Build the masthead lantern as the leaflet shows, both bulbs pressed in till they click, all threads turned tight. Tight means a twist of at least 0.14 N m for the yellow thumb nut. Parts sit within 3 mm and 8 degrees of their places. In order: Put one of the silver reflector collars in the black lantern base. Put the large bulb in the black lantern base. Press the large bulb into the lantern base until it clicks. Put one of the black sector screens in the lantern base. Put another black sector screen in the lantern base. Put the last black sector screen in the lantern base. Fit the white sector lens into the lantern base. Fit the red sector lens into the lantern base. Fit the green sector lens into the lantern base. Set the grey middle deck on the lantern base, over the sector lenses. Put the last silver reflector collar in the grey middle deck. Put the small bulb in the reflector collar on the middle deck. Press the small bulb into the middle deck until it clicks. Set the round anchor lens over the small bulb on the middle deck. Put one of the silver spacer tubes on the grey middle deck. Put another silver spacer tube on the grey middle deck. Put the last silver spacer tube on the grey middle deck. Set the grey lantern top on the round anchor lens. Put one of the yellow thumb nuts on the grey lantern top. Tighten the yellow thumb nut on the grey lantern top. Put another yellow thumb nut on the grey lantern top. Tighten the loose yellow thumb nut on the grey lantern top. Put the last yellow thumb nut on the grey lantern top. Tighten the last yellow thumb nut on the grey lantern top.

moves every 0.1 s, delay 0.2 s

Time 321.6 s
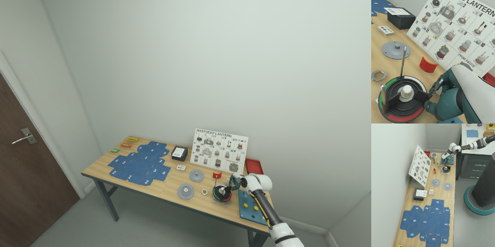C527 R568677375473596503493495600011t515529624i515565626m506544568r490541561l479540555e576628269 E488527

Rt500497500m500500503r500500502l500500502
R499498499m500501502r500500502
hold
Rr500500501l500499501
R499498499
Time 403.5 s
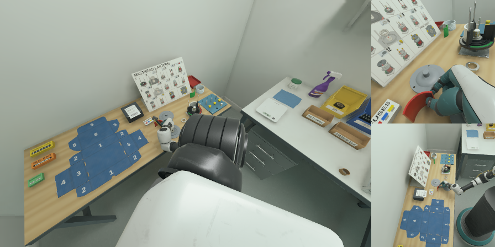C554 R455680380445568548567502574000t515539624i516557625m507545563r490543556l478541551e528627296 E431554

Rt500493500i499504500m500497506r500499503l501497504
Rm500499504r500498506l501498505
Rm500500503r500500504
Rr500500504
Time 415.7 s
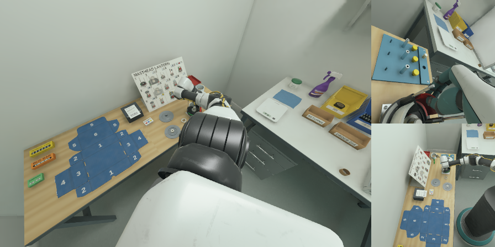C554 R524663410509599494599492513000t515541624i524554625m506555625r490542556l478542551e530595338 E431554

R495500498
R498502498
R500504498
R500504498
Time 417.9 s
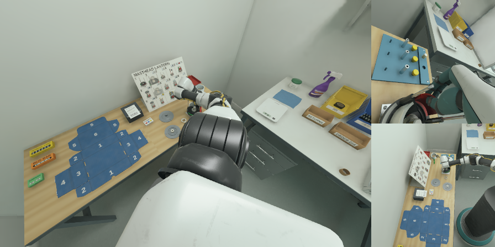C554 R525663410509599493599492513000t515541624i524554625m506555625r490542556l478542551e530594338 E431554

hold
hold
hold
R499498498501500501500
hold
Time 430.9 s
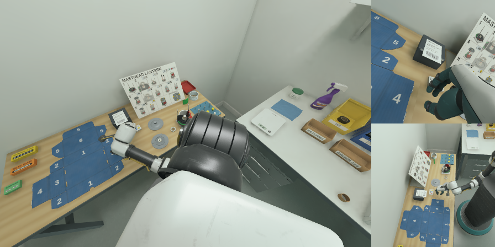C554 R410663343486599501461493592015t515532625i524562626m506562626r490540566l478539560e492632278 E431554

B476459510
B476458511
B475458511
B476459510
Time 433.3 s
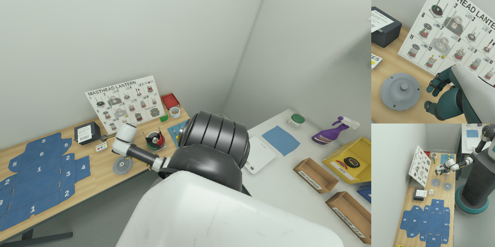C554 R412663345486599501458493591017t515531625i524563626m506563626r490540566l478539560e496632281 E431554

R542499542499482502500
R543499543499481502500
R542499543499481502500
R543500544498481501500
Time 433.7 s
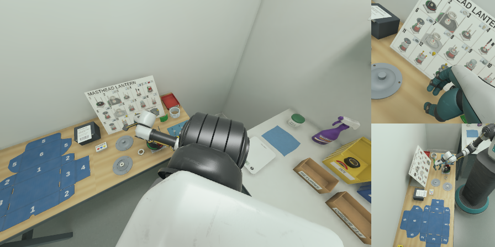C554 R426664360484599496439493579021t515529625i524565626m506565626r490540566l478539560e516628301 E431554

R539499540498483501500
R535498537498484501500
R531499533499486501500
R528499530499488501500
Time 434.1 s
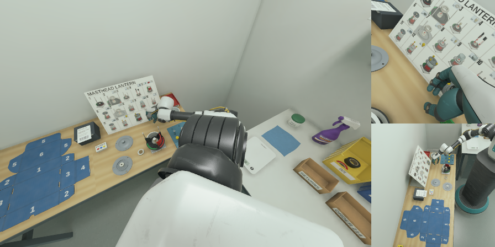C554 R442665376484598490421494562021t515529625i524565626m506565626r490540566l478539560e537605326 E431554

R525499526499489501500
R524499524499490500500
R522499523499490500500
R520498520499490500500
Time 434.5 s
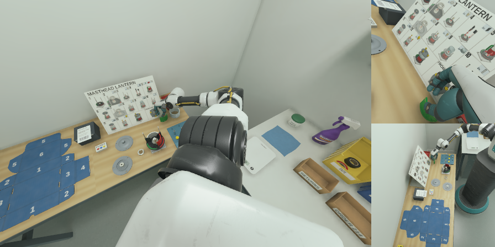C554 R453665388485598486412493547021t515529625i524565626m506565626r490540566l478539560e541587338 E431554

R513497513499493501500
hold
hold
R500498498
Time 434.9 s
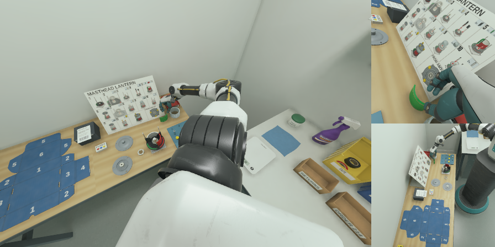C554 R460665395486598484408493538021t515529625i524565626m506565626r490540566l478539560e538582342 E431554

hold
hold
R499510499
R499521499
R499528498
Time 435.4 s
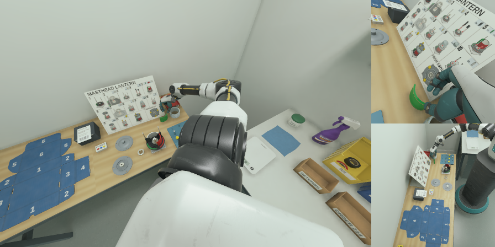C554 R461665395486598483408493538021t515529625i524565626m506565626r490540566l478539560e537582342 E431554

R499524498
R499515498
hold
R500499499
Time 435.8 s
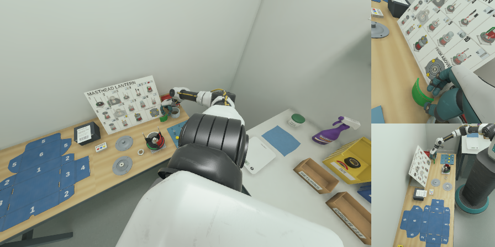C554 R461674395486598483408493538021t515529625i524565626m506565626r490540566l478539560e533593338 E431554

hold
hold
Rt500507500i500494500m500494500
hold
Rt500506500i500494500m500494500
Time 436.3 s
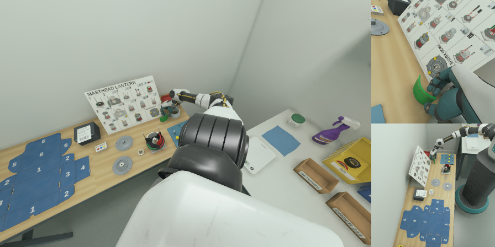C554 R461676395486598483408493538020t515529625i524564626m506564626r490540566l478539560e532595337 E431554

Rt500506500i500494500m500494500
Rt500505500i500494500m500494500
Rt500506499i500493499m500494499
R499494498500502500500t500505498i499498499m500498498l501500499
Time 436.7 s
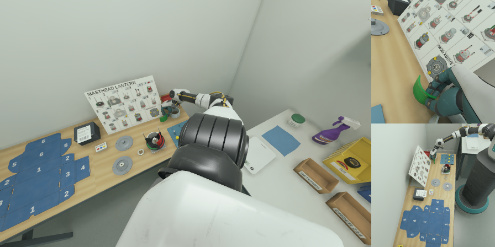C554 R461676395486598483408493538004t515537625i524556626m506556626r490540566l478539560e532595337 E431554

R497486496500504500500t501511496i499497498m500496497r500500498l501500498
R493482493500508499500t502516494i498495497m500494496r500500497l501500497
R489486488500512499500i498493497r500500497
R487491485500516500500m499493497r500500497l500500497
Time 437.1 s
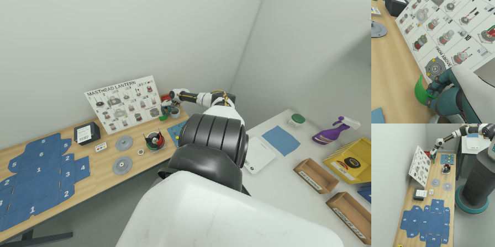C554 R460673395486598484409493541001t515539624i524555626m506555625r490540565l479539558e534593338 E431554

R485493483500517501500r500500497
R486495483500519501500r500500497l500500498
R489497484500520500500r500500497l501501498
R491499485500520500500
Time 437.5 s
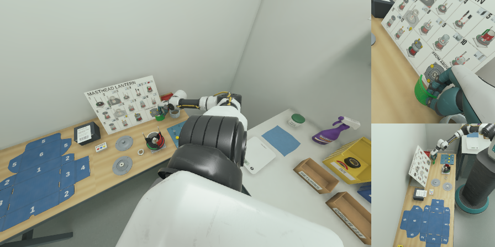C554 R455670390483598487419494559001t515539624i523555625m506555625r490540561l479539555e540592336 E431554

R492498486501520500500t501514495r500501497l500501498
R499499488501524500500
R509499489500528500500
R519500490500531501500r499501499l500501499
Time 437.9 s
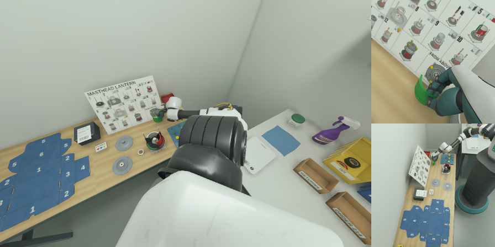C554 R451670384480598492439494579001t515539624i523555625m506555625r491541558l479541553e542601328 E431554

R528501493500533501500
R532503495501531500500
R525507497500523500500r500502499
R514510498500514500500
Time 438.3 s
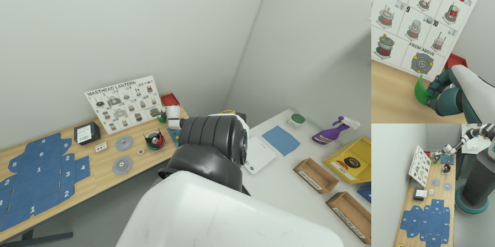C554 R460671382478598502477493597001t515539624i523555625m506555625r490542557l478542551e546605322 E431554

R506507499500507499500
R501502499
hold
hold
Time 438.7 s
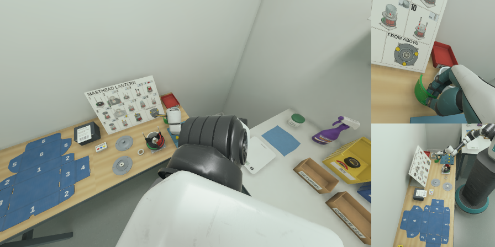C554 R466674381479598506495493600001t515539624i523555625m506555625r490543556l478542551e547608317 E431554

hold
hold
R498499500
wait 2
R499498500
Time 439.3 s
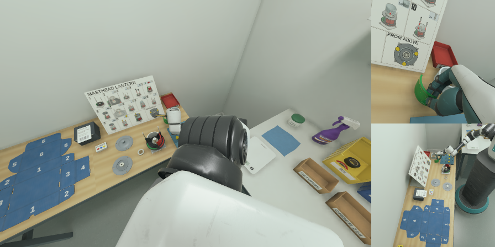C554 R466674381479598506495493600001t515539624i523555625m506555625r490543556l478542551e546608317 E431554

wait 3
R499499499501498501500
R499499499502496501500
R500500499502495501500
R499500499502496501500
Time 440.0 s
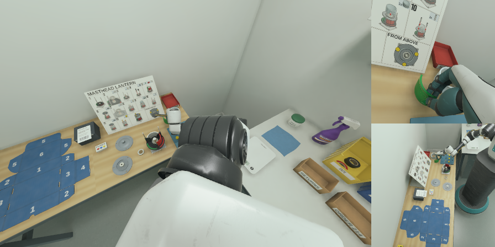C554 R465674382479598506494493600001t515539624i523555625m506555625r490543556l478542551e547608317 E431554

R499502499
R499504499500499500500
R499505499
hold
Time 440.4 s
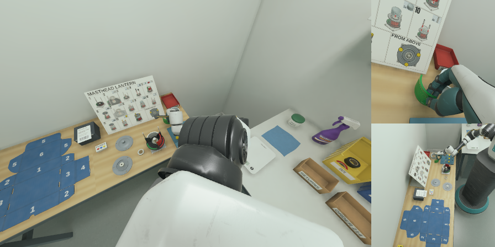C554 R465675382477597507489490599001t515539624i523555625m506555625r490543556l478542551e548607317 E431554

hold
R499499500
hold
hold
Rt500508497i500496499m500495498
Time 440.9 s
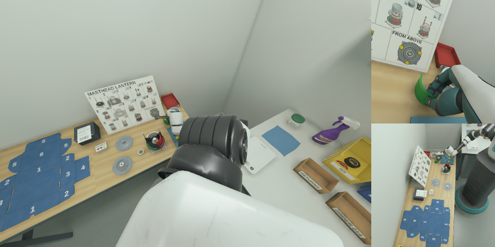C554 R465676382477597507489491599001t515539624i523555625m506555625r490543556l478542551e547608316 E431554

Rt500501500i500499500m500499500
Rt500498500i500502500m500502500
Rt500497500i500504500m500504500
Rt500494500i500506500m500507500r500499501l500499501
Rm500505500r500500503l500498504
R499498499r500499504l500499503
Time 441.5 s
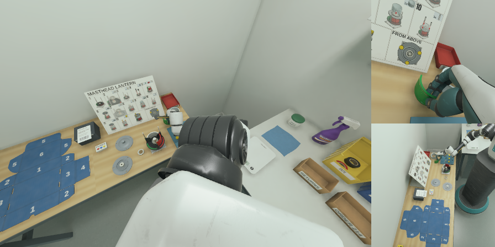C554 R465676382477597507489491599005t515537624i523557625m506557626r490543556l478542551e547608316 E431554

Rr500497505l501498503
Rr500498505l501499504
Rr500499505
R499495500500499500500l500501503
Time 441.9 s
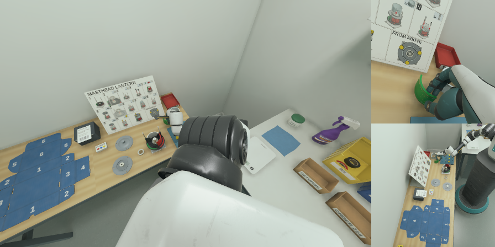C554 R465676382477597507489491599015t515532625i524562626m506562626r490541560l478540555e547608316 E431554

R498486500500496499500r500500502l500500502
R498479500501489498500
R497480500501480496500
R496485500501471495500
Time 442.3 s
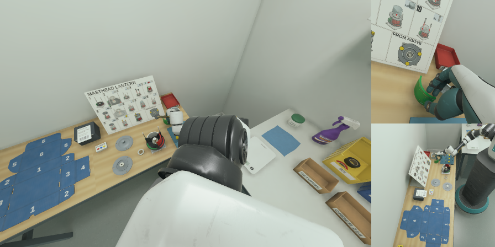C554 R465674382477597506487491599015t515532625i524562626m506562626r490540565l479539559e548606318 E431554

R494490501502464494500
R494494501503461494500
R495496500504464495500
R496496499504468496500
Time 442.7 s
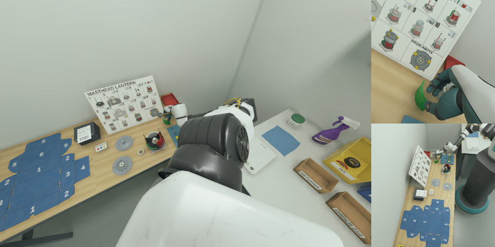C554 R464669382482598501452491587015t515532625i524562626m506562626r490540566l479539560e552590330 E431554

R496496499504473497500
R497496499503477498500
R498497499503480498500
R499497499503482498500
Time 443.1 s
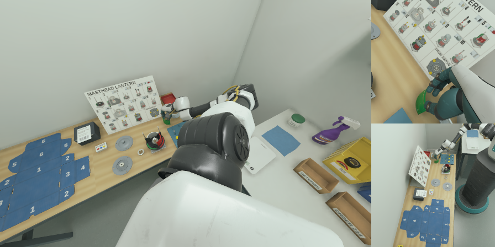C554 R463668382489599499418491556015t515532625i524562626m506562626r490540566l479539560e550582336 E431554

R498497499503482498500
R498497499503483498500
R498497498503484499500
R499497497503484499500
